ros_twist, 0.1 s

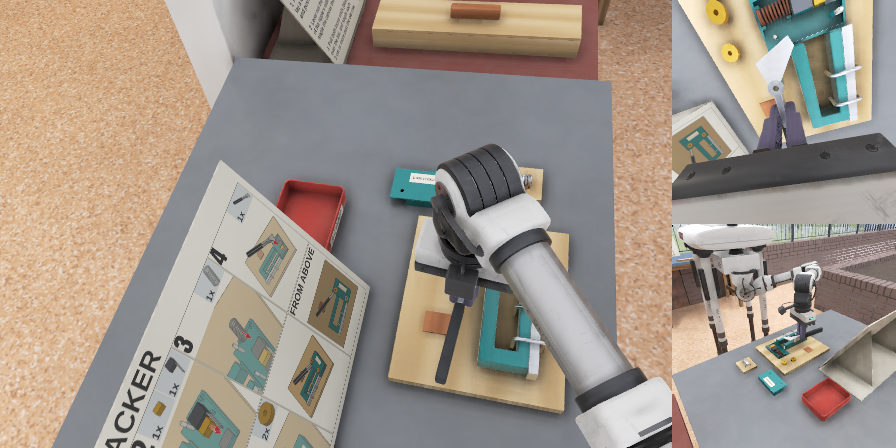R 676 61 80, 1 0 -100, -100 1 -1, 7. Base. Camera 639 393 741, 28 -49 -83, -94 -33 -13

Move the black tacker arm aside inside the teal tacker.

twist: {linear: {x: 0.000, y: 0.045, z: -0.075}, angular: {x: -0.03, y: 0.01, z: 0.30}}
gripper: {position: 0.000}
cmd_vel: {linear: {x: 0.000, y: 0.000}, angular: {z: 0.00}}
